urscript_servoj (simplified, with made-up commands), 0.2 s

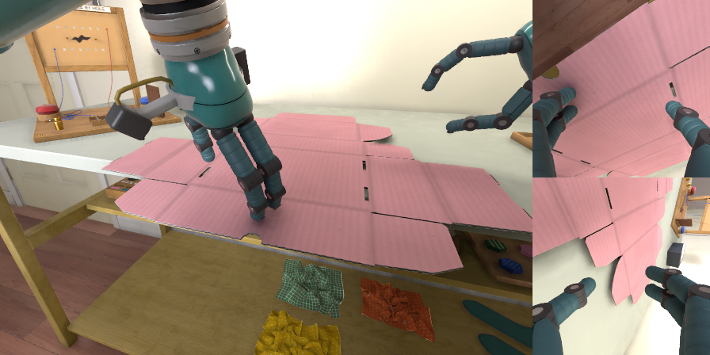R joints 75 59 -36 86 -76 57 133, 634 -117 874, 27 76 -59, 12 59 80, 56, tips 0 -38 145, 12 35 146, -12 35 146. L joints 74 57 -49 137 -128 103 141, 434 145 808, 38 1 -92, 51 83 22, 103, tips 0 61 145, 12 -59 147, -12 -60 147. Torso joints 380. Base. Head 17 25. Camera 183 27 935, 86 26 -43, 29 -96 0
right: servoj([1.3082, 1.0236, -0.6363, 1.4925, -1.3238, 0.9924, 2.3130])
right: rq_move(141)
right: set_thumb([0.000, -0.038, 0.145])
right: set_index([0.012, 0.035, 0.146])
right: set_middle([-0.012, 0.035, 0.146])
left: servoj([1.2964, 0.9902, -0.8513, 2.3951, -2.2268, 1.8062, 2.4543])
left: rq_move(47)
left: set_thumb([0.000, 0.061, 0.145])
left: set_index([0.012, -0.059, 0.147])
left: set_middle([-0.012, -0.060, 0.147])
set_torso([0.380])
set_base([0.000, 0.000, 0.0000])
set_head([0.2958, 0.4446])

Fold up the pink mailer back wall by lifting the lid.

right: servoj([1.2432, 0.9735, -0.5738, 1.4174, -1.2134, 0.9636, 2.2490])
right: rq_move(134)
right: set_thumb([0.000, -0.039, 0.145])
right: set_index([0.012, 0.038, 0.146])
right: set_middle([-0.012, 0.038, 0.146])
left: servoj([1.2596, 0.9893, -0.8937, 2.3974, -2.3160, 1.7701, 2.4339])
left: rq_move(45)
left: set_thumb([0.000, 0.061, 0.146])
left: set_index([0.012, -0.060, 0.147])
set_base([0.000, 0.000, 0.0001])
set_head([0.2936, 0.4446])
